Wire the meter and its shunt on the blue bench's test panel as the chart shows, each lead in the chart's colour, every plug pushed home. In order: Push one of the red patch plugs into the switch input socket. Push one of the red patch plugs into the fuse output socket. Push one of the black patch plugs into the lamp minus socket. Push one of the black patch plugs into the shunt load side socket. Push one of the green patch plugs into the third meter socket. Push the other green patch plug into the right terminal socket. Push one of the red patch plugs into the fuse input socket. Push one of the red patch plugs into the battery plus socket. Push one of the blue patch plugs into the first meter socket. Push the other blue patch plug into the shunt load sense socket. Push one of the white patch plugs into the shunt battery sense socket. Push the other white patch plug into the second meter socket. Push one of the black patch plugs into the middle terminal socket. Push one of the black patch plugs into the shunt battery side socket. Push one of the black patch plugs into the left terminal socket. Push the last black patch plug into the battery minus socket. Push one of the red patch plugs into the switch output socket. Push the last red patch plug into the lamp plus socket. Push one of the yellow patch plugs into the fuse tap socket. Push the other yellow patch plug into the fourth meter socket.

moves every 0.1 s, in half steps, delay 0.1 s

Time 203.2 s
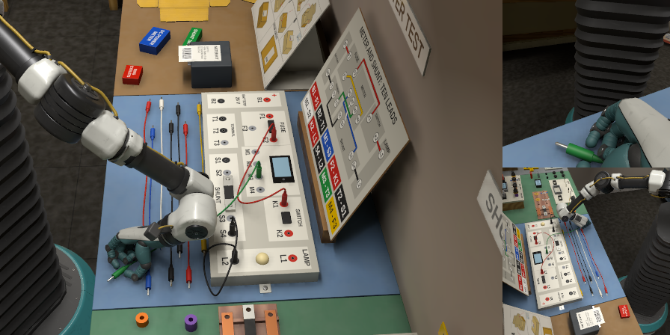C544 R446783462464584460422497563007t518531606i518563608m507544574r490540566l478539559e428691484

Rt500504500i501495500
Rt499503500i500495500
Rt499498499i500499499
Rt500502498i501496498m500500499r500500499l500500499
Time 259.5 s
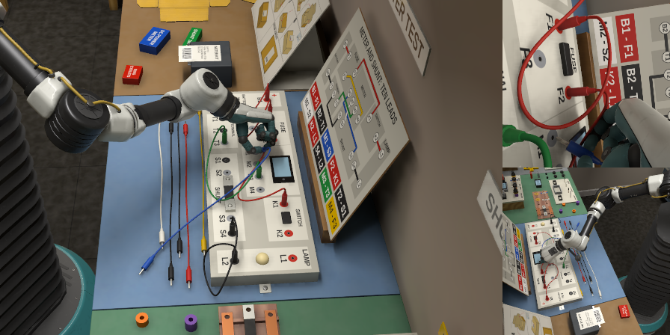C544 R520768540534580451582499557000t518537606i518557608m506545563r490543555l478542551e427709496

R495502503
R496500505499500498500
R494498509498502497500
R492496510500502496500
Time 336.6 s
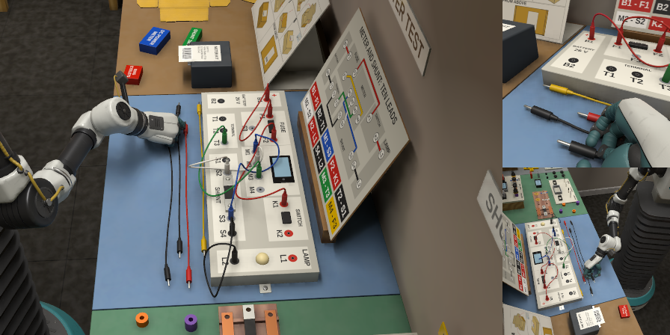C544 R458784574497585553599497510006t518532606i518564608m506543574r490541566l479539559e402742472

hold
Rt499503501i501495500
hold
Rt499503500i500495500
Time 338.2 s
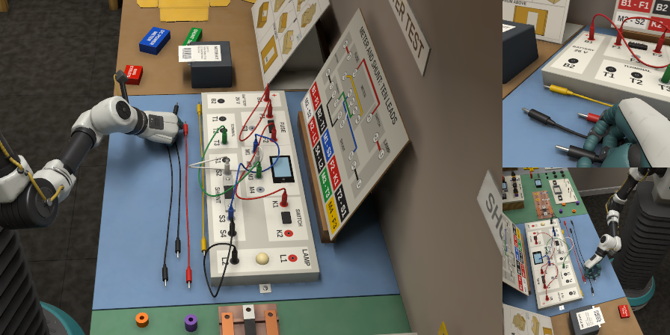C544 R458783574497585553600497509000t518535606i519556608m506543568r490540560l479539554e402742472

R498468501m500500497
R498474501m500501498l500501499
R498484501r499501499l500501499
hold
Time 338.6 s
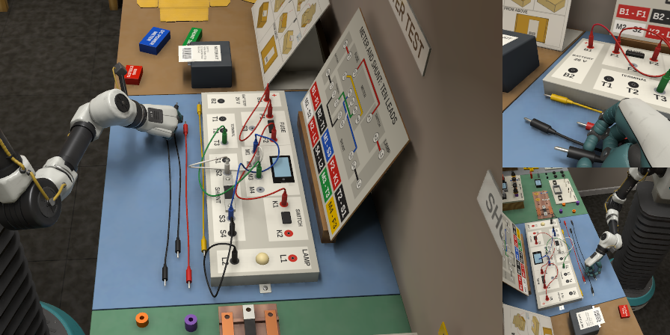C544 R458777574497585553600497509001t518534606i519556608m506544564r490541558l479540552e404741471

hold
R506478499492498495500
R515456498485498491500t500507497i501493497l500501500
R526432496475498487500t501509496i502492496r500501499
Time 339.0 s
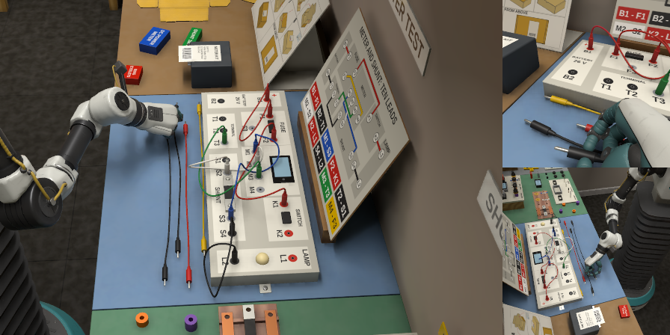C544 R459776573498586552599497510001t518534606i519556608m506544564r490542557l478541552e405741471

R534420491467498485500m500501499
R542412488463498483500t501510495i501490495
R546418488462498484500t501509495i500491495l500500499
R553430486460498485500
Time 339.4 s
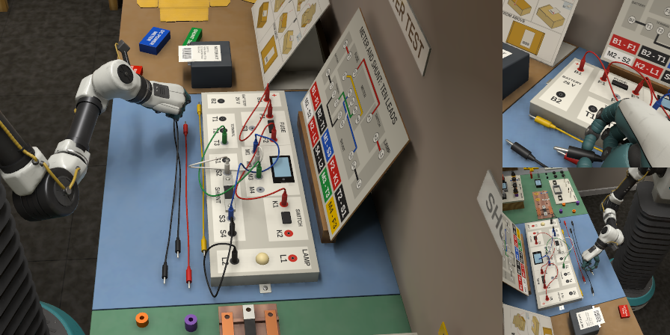C544 R466762571506594534599489513001t518535606i520556608m506545563r490543557l478542551e413738476

R559440485461498487500
R562458485461498487500
R562474485460498489500
R555494487460496492500t501511494i502490494
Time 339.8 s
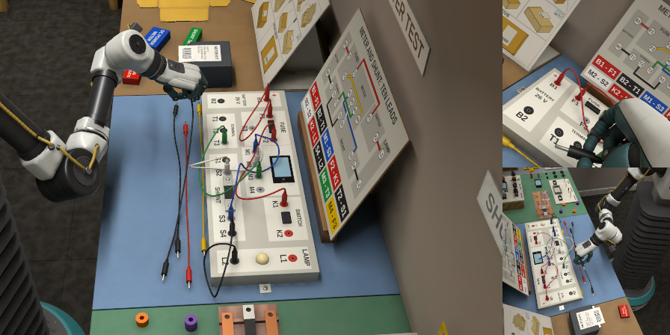C544 R477751567515598509597484518001t518535606i519556608m506545563r490543556l478542551e422734486

R551510487460496492500t501513493i502488493
R543526490460494492500t502515492i503487492
R537536491461494494500t502516491i503485491
R534540493461494494500t502518489i501484489
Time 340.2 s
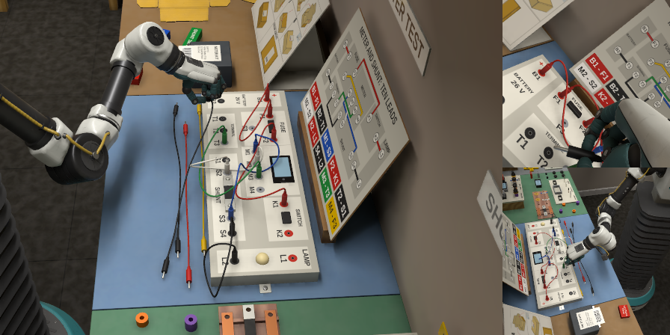C544 R488752564520596483596485525000t518535606i521555608m506545563r490543556l478542551e423733495

R532540492462494495500t503519489
R531536493465494496500
R528530492469494496500t502517490i503485490r500501499
R520522495476496496500t501512493i502489493m500500499
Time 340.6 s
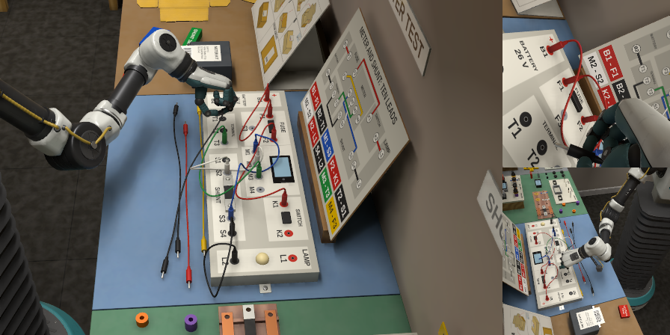C544 R496760561524588459594490532000t518535606i519555608m506545563r490543556l478542551e421732504

R513516494485496498500t500508496i501492496
R506516494492498498500
R502520492
R501520490t501509495
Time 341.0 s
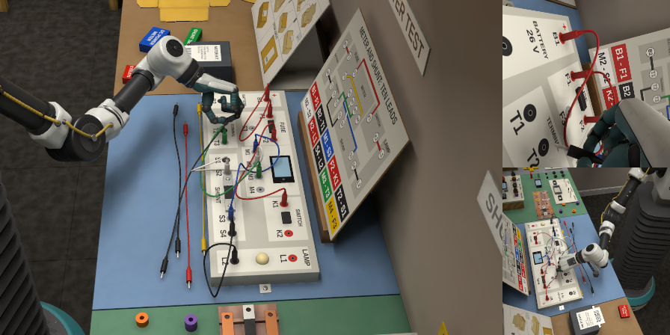C544 R499765560526582449593493536001t518535607i519556608m506545562r490544556l478542550e420732508

R501516490
R500506493
hold
Rt501511494i502490494m500500501
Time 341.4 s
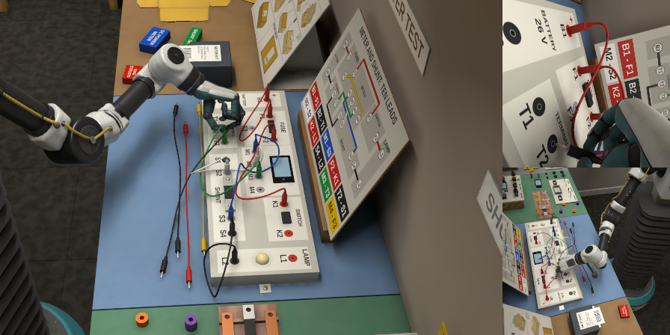C544 R500768558526582449593492536001t518535606i519556608m506545562r490544556l478542550e420732507

Rt501509496i502492495
hold
R497496502496498500500
R496496505487496501500t501511494i501490494
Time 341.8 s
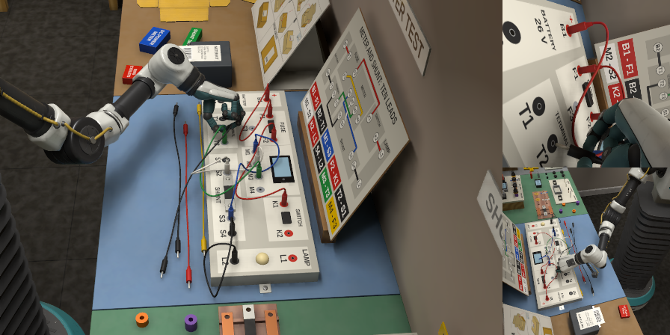C544 R500768558526582449593492536000t518535606i519556608m506545563r490544556l478542550e420732507

R494496506484494501500t501509496i500492496
R493500504
R495504503t502510495i502491495
R495504503t502512494i502489494
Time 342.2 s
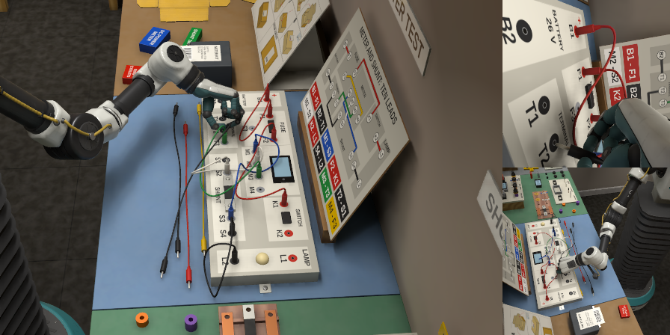C544 R499768559528578444592496539000t517535606i519556608m506545563r490544556l478542550e419732510

R496500505t501511494i502490494
R494496506499500498500t501509496i502492496
R494496509498500497500t501510495i502491495
R492494510495500496500t502511494i502489494
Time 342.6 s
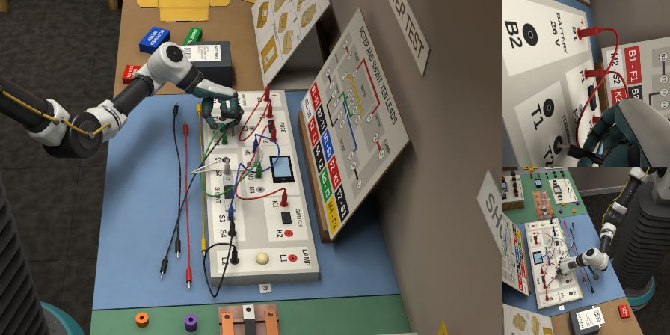C544 R499769560528578443592496539000t518535606i519556608m506545563r490544556l478542550e418732511

R490496514495498496500t502513493i502487492
R489496516495498496500t503515492i503486491
R491498515495496496500t503517490i504484490
R491500515495498496500t503519489i504483489
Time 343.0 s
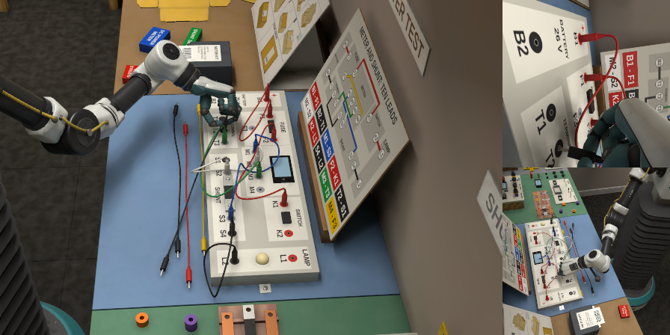C544 R498768562530575441592494540000t517535606i519556608m506545563r490544556l478542550e416732514

R491502512498498497500i504483488
hold
R496498505499498498500t503519488i504482487
hold
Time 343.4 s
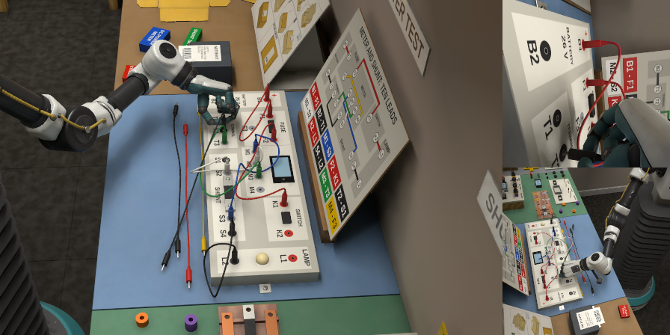C544 R497768564533573440591493541000t517535607i518556608m506545563r490544556l478542550e415732516

hold
R497498502
hold
R497498502502500499500t504522486i505479485
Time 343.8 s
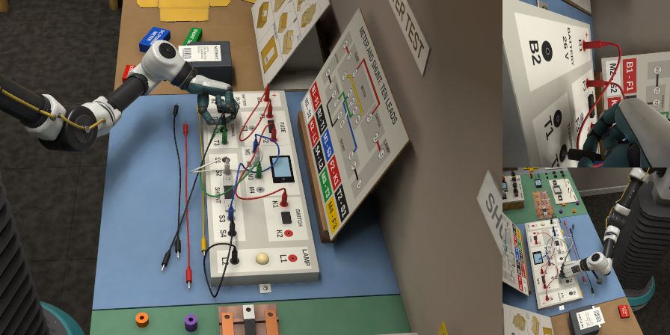C544 R497768564533572440591493542000t517535607i519556608m506545563r490544556l478542550e415732516

R495500503499500494500t505528479i506474478
R494502501498502489500t505529478
R492504503499502487500i507473477
R494504501503500489500
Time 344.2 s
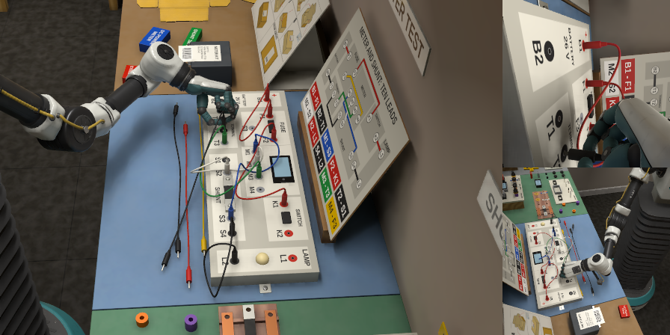C544 R497769564536571439590490542000t517536607i519556609m506545563r490544556l478542550e414732517

R494508501505496490500i507472476
R496514500506490491500t505529477
R496518500505480492500
R497520499504470495500
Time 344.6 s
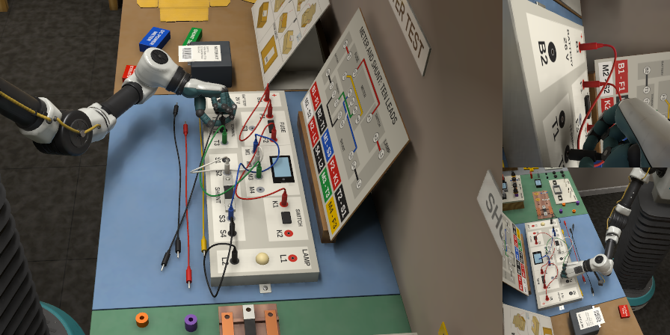C544 R496770564542569441588483543000t515536606i518557609m506545563r490544556l478542550e412734514

R496520498502466496500
R494520499502464499500
R496520500500466500500
R497520499499468503500
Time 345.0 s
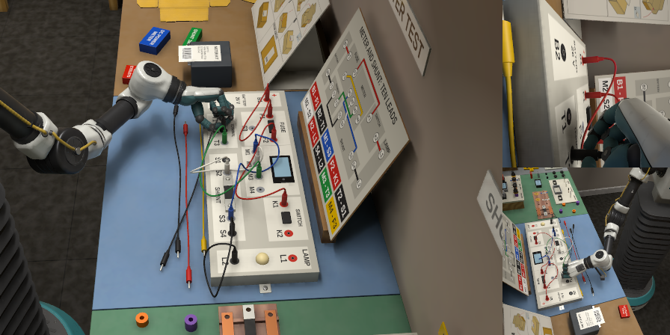C544 R497771565556569453577479560000t513538605i518558609m506545563r490544556l478542550e412738504

R498520501499480503500
R498518501498490501500
Rt509526480i508469474
hold
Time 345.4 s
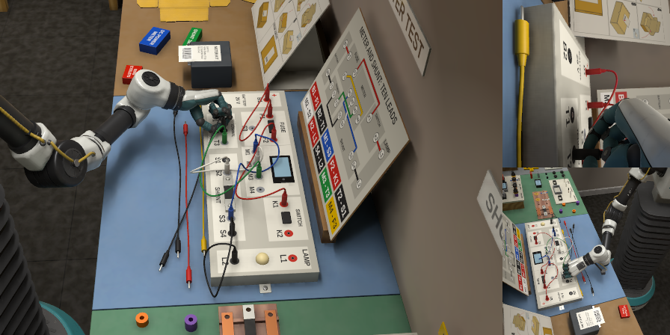C544 R497772565562569462567479571000t513539604i518559610m506545563r490544555l478542550e413738497

hold
hold
R498510501t508524483i507472477m500500501r500499501l500500501
R498502501t507513493i504483488m500499505r500499502l501498502
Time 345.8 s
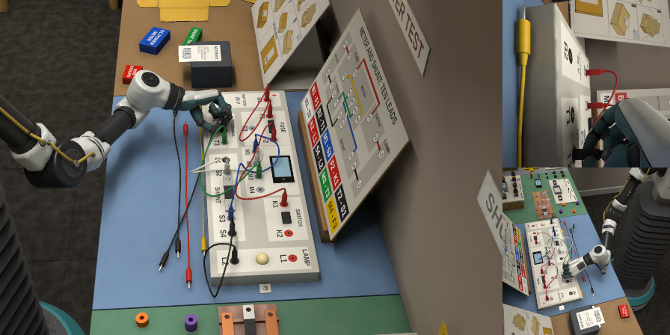C544 R497772565562568462567479571000t513538604i518559610m506545563r490544555l478542550e413739496

R496498505t505498500i501499496m500500506r500498505l501497505
R491494508t505492502i500505498m500498507r500498506l501498508
R481484514t505492502i500506499m500500504r500499506
R477466519i499506500r500499504
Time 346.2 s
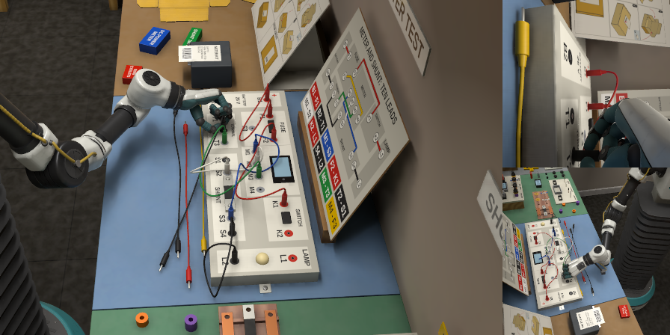C544 R496771565562569462567480571001t516535605i518559607m506544569r490541560l478539555e413739496

R476446522t500498500i499502500m500500502r500500503
R479434515499500503500m500500504r500500502
R484438501493494511500i500499500m500500502r500500502
R490448485486486523500m500500502
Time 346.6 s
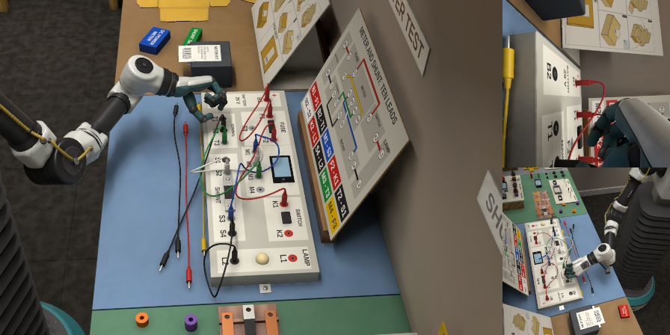C544 R492763569561569462567480571009t518530607i518564608m506544572r490541565l478539559e411739499

R490460476480478529500
R485464476480474529500
R480472479482472528500
R478474480484472527500
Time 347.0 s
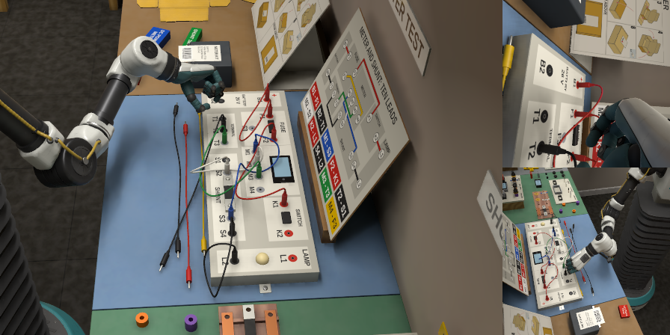C544 R490755565554574461559499581009t518530606i518564608m506543574r490541566l478539559e418736494

R477478479484472527500
R477482474483472529500
R478486472483474529500
R475488468482474528500
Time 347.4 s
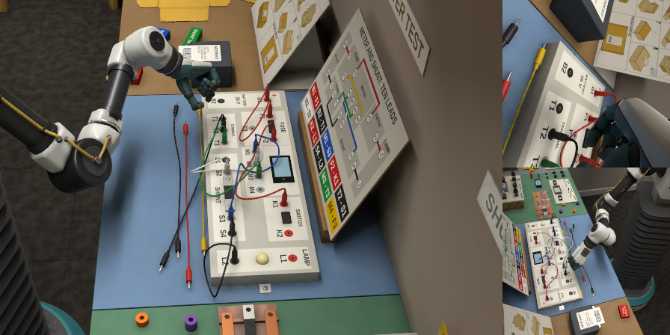C544 R486752561548579462541518590009t518530606i518564608m506543574r490541566l478539559e428730486

R474492466480474529500
R476494465480476529500
R476496465480478529500
R477500463480478529500
